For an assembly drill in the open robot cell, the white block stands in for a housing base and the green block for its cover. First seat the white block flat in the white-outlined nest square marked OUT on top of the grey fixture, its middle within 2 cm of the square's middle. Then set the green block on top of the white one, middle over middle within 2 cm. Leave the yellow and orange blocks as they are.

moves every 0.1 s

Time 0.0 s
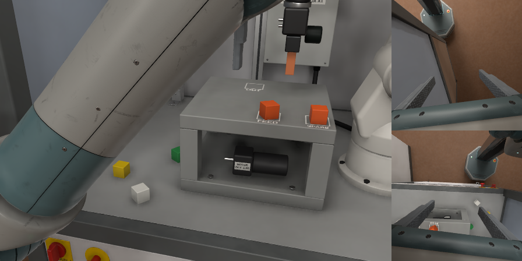C524 R502536407500600500407500536128e508490325 L375537511500600500406500535128e314492456

R499499499 L499499499
Re495495501
Re486489499
R498499499e478482498
Re473480497
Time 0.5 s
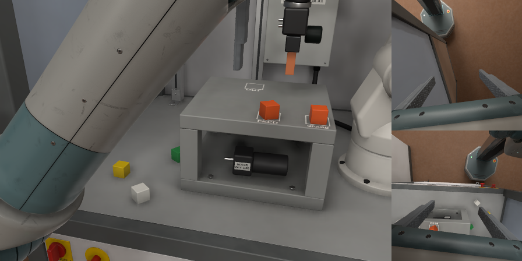C524 R502537407500600500406500535128e504488324 L375537511500600500406500535128e314492456

Re471478499
R500504498502499499460 L498500499
R502515496505498498460e507508487
R506531493510496497460e530530474
R509548490515495497474e543547460
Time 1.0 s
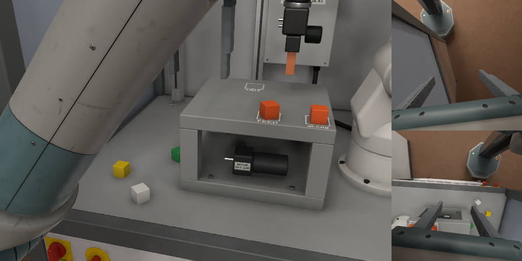C524 R502541407502600504406500534083e501486319 L374537512500600500406500535128e314493456

R509559488519493499500
R505565489520490502500
R499564492520488505500
R493560496517486509500
R488553499514485512500
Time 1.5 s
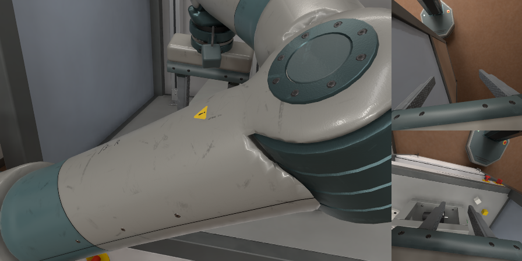C524 R504568403494594532402488517066e522517300 L375537511500600500406500535128e314493456

R485545501511485513500
R483538502509486513500
R481534504507486512500e526580510
R479531505506485510500
R476532507505483508500
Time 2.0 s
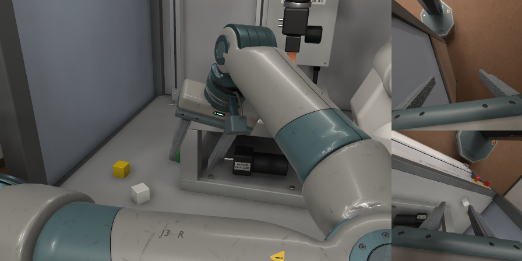C524 R498584405470587540405470494066e536553300 L375537512500600500406500535128e314492456

R471534509506481506500
R466536515506479503500
R462536521507478498500
R460534526507479493500e522575569
R460530529507482489500e516578585
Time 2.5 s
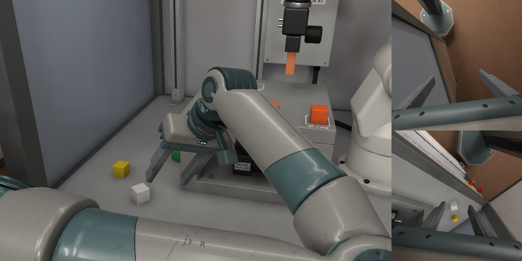C524 R484599412459583536411472464066e541569311 L375537511500600500406500535128e314492456

R461525531505484486500e510569595
R463521533502486483500e501554610
R466519534498488481500e493535616
R471517532493490480500e486515615
R477514529489492480500e483493603
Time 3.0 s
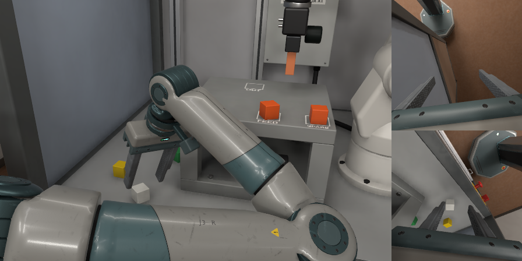C524 R470608426473592528415492448066e542590354 L375537512500600500406500535128e314492456

R483511524486494480500e481476590
R488508520484495481500e480465577
R491507516482496482500e479461567
R494506514481497483500e477458559
R495505513481499484500e475457554
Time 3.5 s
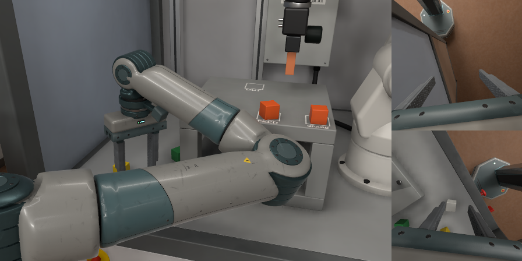C524 R466612434497600503418499443066e534577386 L375537511500600500406500535128e314492456

R496504513481499484500e474456548
R497503512481500484500e470456546
R498502512480500485500e467457544
R498501511480500485500e464459542
R498500511480500486500e462462540
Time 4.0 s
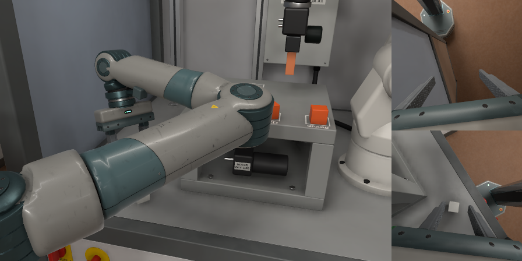C524 R465614440518595474418500443066e522559405 L374537512500600500406500535128e314492456

R498500510482501486500e461467537
R498499509483501487500e461472534
R499499507486501489500e465478528
R499499505489500492500e473486521
R500499503
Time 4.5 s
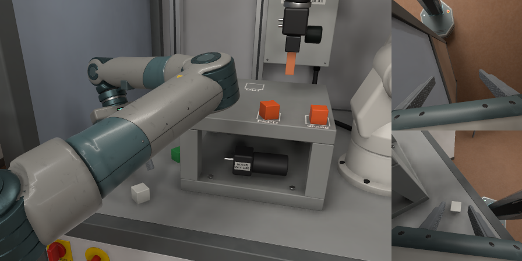C524 R465614443532583454417500444066e508548418 L374537512500600500406500535128e314492456

hold
hold
hold
hold
hold
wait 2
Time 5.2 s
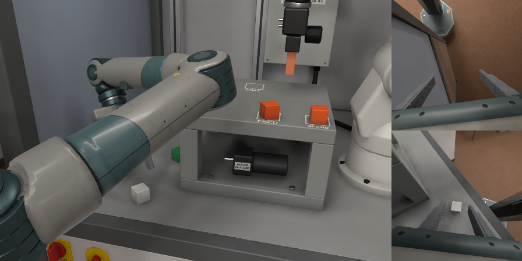C524 R465614444532582453418500443066e506547419 L374537512500600500406500535128e314492456

R500499498
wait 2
R500504497e498498501
R502510495e499498500
R504520492500501499500e498494500
R505527490e497491500
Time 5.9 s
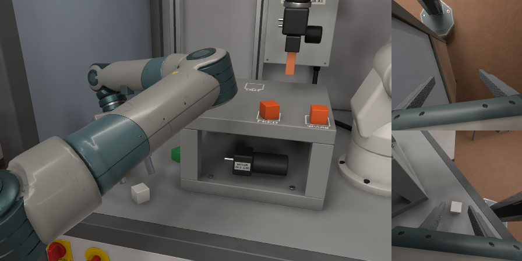C524 R466618442533582453417500444066e506546419 L374537512500600500406500535128e314492456

R506529490e495490501
R505526491e495490501
R504520493e496494501
R502514495500500501500
R501508497
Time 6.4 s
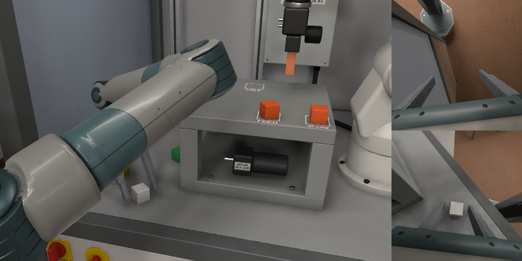C524 R467628440533582452417500444066e505542419 L374537512500600500406500535128e314492456

hold
hold
R500499499500500500460
R500499499500500500460
R500499499500500500460
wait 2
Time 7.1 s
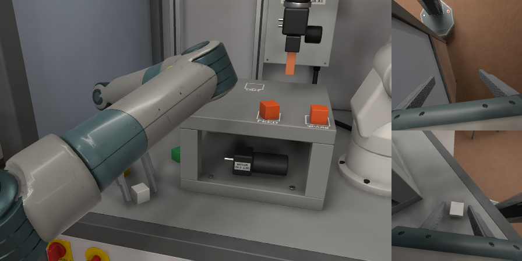C524 R468628440532582452417500444048e505543419 L374537512500600500406500535128e314492456

R500499499500500500472
hold
hold
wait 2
R499487499
R500473500e497485497
